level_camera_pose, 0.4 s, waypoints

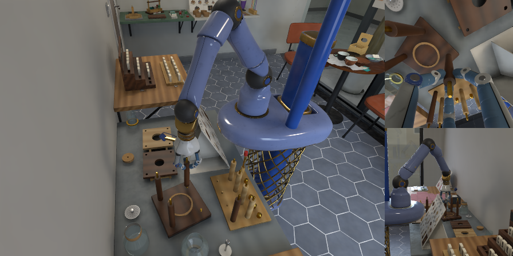R -11 641 548, 1 100 1, 75 -1 66, 16, tips 0 -15 146, 15 8 146, -13 8 146. Base. Camera 815, 1 64 77, 100 -2 0
R497660387501600501575499566016t500500500i500500500m500500500 B500500500

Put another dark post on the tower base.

R497663387502600501575498566001t500514493i482490489m518490489
